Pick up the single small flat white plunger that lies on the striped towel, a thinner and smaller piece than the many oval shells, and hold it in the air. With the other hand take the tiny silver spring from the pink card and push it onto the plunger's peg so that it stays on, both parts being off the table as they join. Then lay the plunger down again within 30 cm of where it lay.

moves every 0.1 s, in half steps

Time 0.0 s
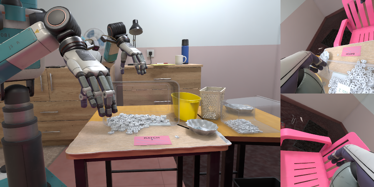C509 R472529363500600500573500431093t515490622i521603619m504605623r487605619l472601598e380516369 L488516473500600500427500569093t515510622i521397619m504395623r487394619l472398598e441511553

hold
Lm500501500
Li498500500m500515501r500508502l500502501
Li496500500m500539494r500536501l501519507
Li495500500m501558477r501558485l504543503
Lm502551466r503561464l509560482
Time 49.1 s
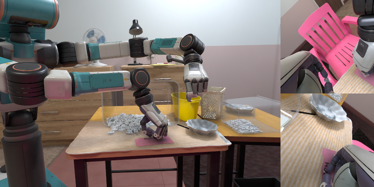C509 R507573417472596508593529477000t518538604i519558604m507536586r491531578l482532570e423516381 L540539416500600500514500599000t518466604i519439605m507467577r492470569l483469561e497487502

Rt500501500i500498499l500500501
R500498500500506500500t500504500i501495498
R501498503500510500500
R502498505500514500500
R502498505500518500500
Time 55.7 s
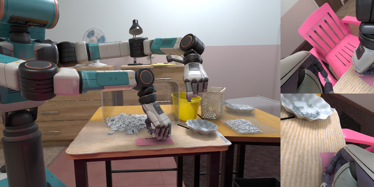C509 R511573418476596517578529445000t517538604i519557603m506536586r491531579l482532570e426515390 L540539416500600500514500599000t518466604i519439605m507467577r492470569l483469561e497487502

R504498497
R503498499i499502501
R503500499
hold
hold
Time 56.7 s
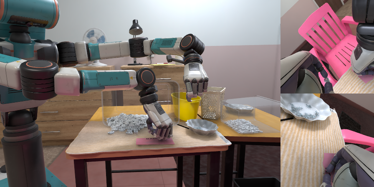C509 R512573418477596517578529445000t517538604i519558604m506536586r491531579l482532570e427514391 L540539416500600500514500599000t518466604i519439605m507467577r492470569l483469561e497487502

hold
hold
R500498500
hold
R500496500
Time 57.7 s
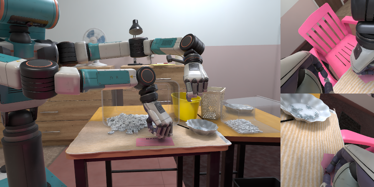C509 R512572418477596517578529445000t517538604i519558604m506536586r491531579l482532570e427514391 L540539416500600500514500599000t518466604i519439605m507467577r492470569l483469561e497487502

R498490499
R500486500
R500484500
R499484502
R500488500
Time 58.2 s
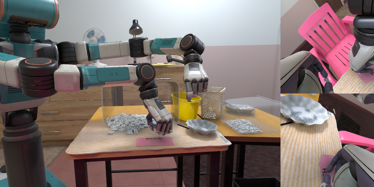C509 R512568418477596517578529445000t517538604i519558604m506536586r491531579l482532570e427512390 L540539416500600500514500599000t518466604i519439605m507467577r492470569l483469561e497487502

R500492500
hold
hold
Lt501497499
Rt500499500i500502500
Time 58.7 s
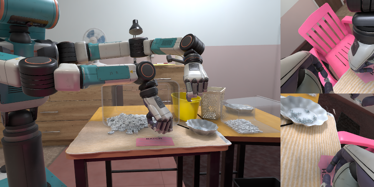C509 R512568418477596517578529445000t517538604i519558604m506536586r491531579l482532570e427512390 L540539416500600500514500599000t518466604i519439605m507467577r492470569l483469561e497487502

R499500502500492500500
R499500502501484498500i500501500
R502500501500476496500t500499500
R502502501500468496500 Li500503499l501500501
R501502503502464496500e495500482 Lm500500501r499500500l501500502
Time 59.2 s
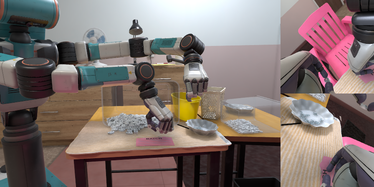C509 R512568418476596513587527460000t517537604i519559604m506536586r491531579l482532570e426513387 L540539416500600500514500599000t519466604i519439604m507467577r492470569l483469561e497487502

R501500503502464496500
R502500501500464496500 Lt500498499m500500502r500500501
R502502501500464496500 Li500502499l501499502
R501502503500464496500 Lm500499502r500500501l500499502
R501502503500466496500e497496488 Lm500499502l500499503
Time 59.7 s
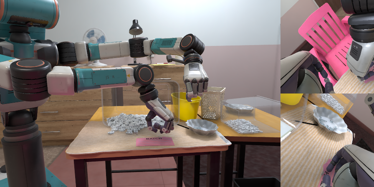C509 R513569418476597505597524493000t517537604i519559604m506536586r491531579l482532570e425514384 L540539416500600500514500599000t519466604i518439605m507467579r492470571l483469563e497487502

R502500501502466496500e499488488 Lt499498499m500499502r500500501
R502500501502464496500 Lm500500502
R502500501501464494500 Lr500500501l501500502
R501502503500466496500 Lm500500502
R502502501500466496500
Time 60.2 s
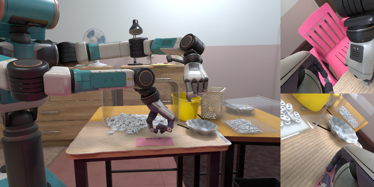C509 R513569418480598498595520526000t517537604i519559604m506536586r491531579l482532570e424514382 L540539416500600500514500599000t518466604i518439605m507466581r492470574l482469566e497487502

R501502503502464496500
R501502503502464496500e502498505
R501500503500464496500
R500500500500464496500e505490509
R500502500500464496500
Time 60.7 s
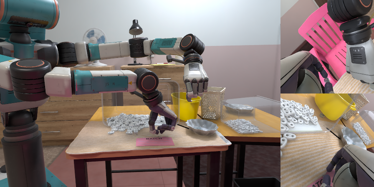C509 R514570418485599493581516557000t517537604i519559604m506536586r491531579l482532570e425513384 L540539416500600500514500599000t518466604i518439605m507466582r492470574l482469566e497487502

R502500501500464496500
R501502503502466496500
R500502500499476497500
R500500500499486497500
R499498502501492498500
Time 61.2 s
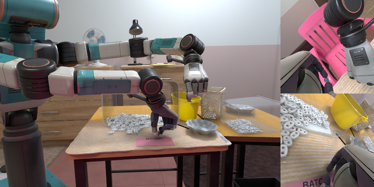C509 R515571419491599490564513576000t517537604i519559604m506536586r491531579l482532570e426513389 L540539416500600500514500599000t518466604i518439605m507466582r492470574l482469566e497487502

hold
hold
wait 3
R499496497
hold
R500498500
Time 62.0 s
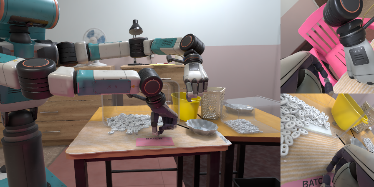C509 R515570418492599490563513577000t517537604i519559604m506536586r491531579l482532570e426513389 L540539416500600500514500599000t518466604i518439605m507466582r492470574l482469566e497487502

hold
hold
R498502499
R496504498
R498506499
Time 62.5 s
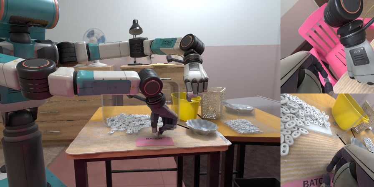C509 R514571418492599490563513577000t517537604i519559604m506536586r491531579l482532570e426514389 L540539416500600500514500599000t518466604i518439605m507466582r492470574l482469566e497487502

R500506500
R500504500
R498502499
hold
R500500500
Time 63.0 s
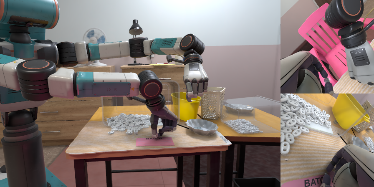C509 R514572418492599490563513577000t517537604i519559604m506536586r491531579l482532570e426514389 L540539416500600500514500599000t518466604i518439605m507466582r492470574l482469566e497487502

R498500499
R496500498
R495500496
R495498496
R497498496
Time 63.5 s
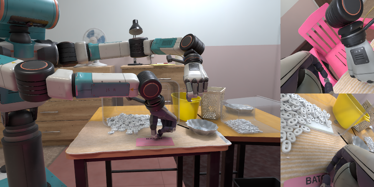C509 R514573417492599490563513577000t517537604i519559604m506536586r491531579l482532570e426515387 L540539416500600500514500599000t518466604i518439605m507466582r492470574l482469566e497487502

R496498498
R495498497
R495500496
R497500496
hold
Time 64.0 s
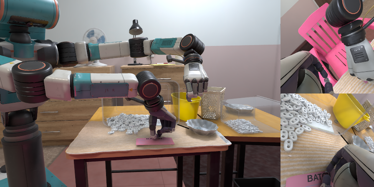C509 R513573416492599490563513577000t517537604i519559604m506536586r491531579l482532570e425515386 L540539416500600500514500599000t518466604i518439605m507466582r492470574l482469566e497487502

R498498499
hold
hold
hold
R501500498500498500500
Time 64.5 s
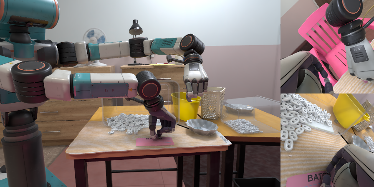C509 R513573416492599490563513577000t517537604i519559604m506536586r491531579l482532570e425515385 L540539416500600500514500599000t518466604i518439605m507466582r492470574l482469566e497487502

R499500497500494500500
R499500497500492500500
R500500496500492500500e505488504
R499500493498492499500e505488503
R500498491498492499500e505490507
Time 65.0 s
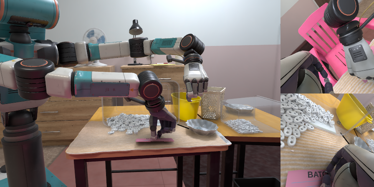C509 R513573415493599489557513581000t517537604i519559604m506536586r491531579l482532570e426513387 L540539416500600500514500599000t518466604i518439605m507466582r492470574l482469566e497487502

R498500495500492500500i499501501e506496510
R500500496500492500500e506498512
R500500496500492500500
R501500494499494502500
R499498497500496500500i500501500
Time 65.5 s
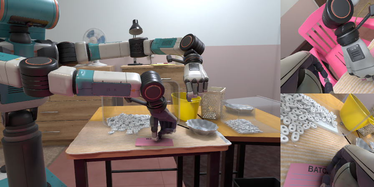C509 R513573413493599489551514585000t517537604i519559605m506536586r491531579l482532570e427512390 L540539416500600500514500599000t518466604i518439605m507466582r492470574l482469566e497487502

hold
R499500497500498500500
Ri500499500
hold
hold
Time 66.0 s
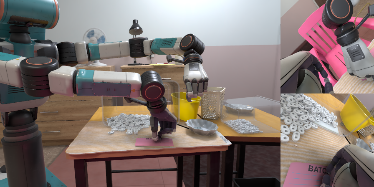C509 R513573413493599489550513586000t517536604i519559604m506536586r491531579l482532570e427512391 L540539416500600500514500599000t518466604i518439605m507466582r492470574l482469566e497487502

hold
hold
hold
hold
hold
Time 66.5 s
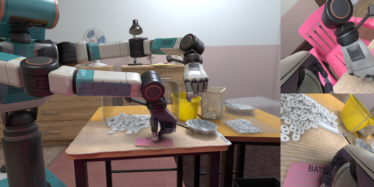C509 R513573413493599489550513586000t517536604i519559604m506536586r491531579l482532570e427512391 L540539416500600500514500599000t518466604i518439605m507466582r492470574l482469566e497487502

R500496500
R501496503
R500496504
R497496505
R497498505
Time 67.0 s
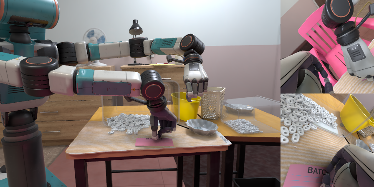C509 R513572414493599489550513586000t517536604i519559604m506536586r491531579l482532570e427512391 L540539416500600500514500599000t518466604i518439605m507466582r492470574l482469566e497487502

R499500506
R500502504
hold
R500502500
hold
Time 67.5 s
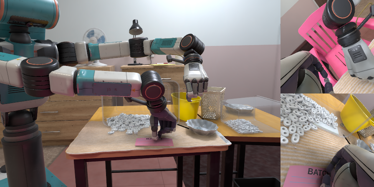C509 R513573415493599489550513586000t517536604i519559604m506536586r491531579l482532570e427512391 L540539416500600500514500599000t518466604i518439605m507466582r492470574l482469566e497487502

hold
hold
R499500502
Rt500502500i500498499
Rt500505500i501495499
Ri501495499
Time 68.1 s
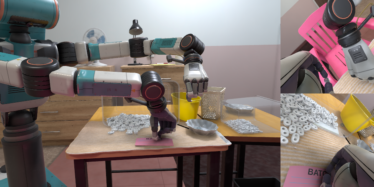C509 R513573415493599489550513586000t517539604i519556604m506536586r491531579l482532570e427512392 L540539416500600500514500599000t518466604i518439605m507466582r492470574l482469566e497487502

Ri501496499
hold
Rt500501500
Rt500502499
Rt500503499i500499499
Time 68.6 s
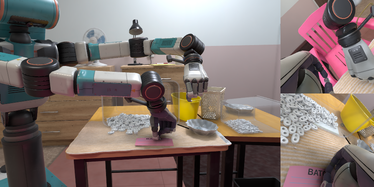C509 R513573415493599489550513586000t517541604i520554603m506536586r491531579l482532570e427512392 L540539416500600500514500599000t518466604i518439605m507466582r492470574l482469566e497487502

hold
Rt500500498i500497498m500500499r500500498l501500500
Rt501500498m500499496r500499496l501499498
Rm500498496l501499497
Rm500498496r500499496l501499497
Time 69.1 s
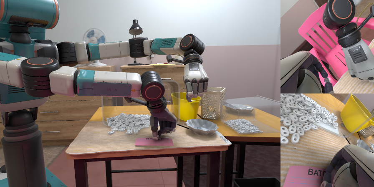C509 R513573415493599489550513586000t518541603i520552602m506534582r491531576l483531567e427512392 L540539416500600500514500599000t518466604i518439605m507466582r492470574l482469566e497487502

Rm500499496r500499496l501500497
Rr500499496
R498496499m500500497r500499496l500500498
R498492499
R500490500r500500497
R500490500l501500500
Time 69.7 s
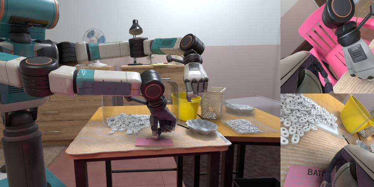C509 R513572415493599488550513586000t518541603i520552602m507534579r491530572l482531563e427512391 L540539416500600500514500599000t518466604i518439605m507466582r492470574l482469566e497487502

R500488500
R498484499
R499482502
R500484500
R499486502
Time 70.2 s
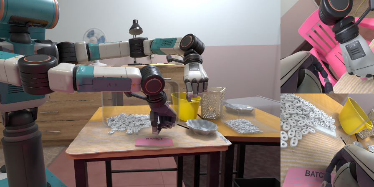C509 R513568415493599488550513586000t518541603i520552602m507534579r492530571l483531563e427510389 L540539416500600500514500599000t518466604i518439605m507466582r492470574l482469566e497487502

R500490500
hold
R499498502
hold
hold
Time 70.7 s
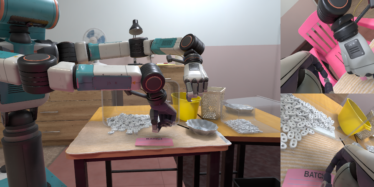C509 R513567415493599488550513586000t518541603i520552602m507534579r492530571l483531563e427510389 L540539416500600500514500599000t518466604i518439605m507466582r492470574l482469566e497487502

R500502500497504501500
R500506500496506503500
R501508503496510505500
R503512504494512504500
R502510501495510502500
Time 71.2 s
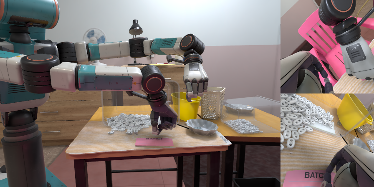C509 R513570415489598485556518581000t518541603i520552602m507534579r492530571l483531563e428510391 L540539416500600500514500599000t518466604i518439605m507466582r492470574l482469566e497487502

R500506500495508502500
hold
R501500503
hold
hold
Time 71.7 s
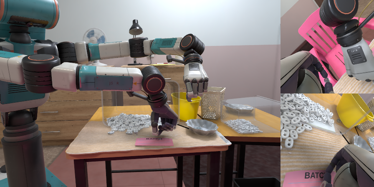C509 R514570415488598484558520579000t518541603i520552602m507534579r492530571l483531563e428510392 L540539416500600500514500599000t518466604i518439605m507466582r492470574l482469566e497487502

hold
R498498499
Ri500499499m500500501r500500499l500500501
R499500497t500499500i500502500m500501503r500500502l500500502
R501502498t500497501i499505502r500501503l500500505e504492502
R500504500t500497501i499506502m500501503l500500505e504490502
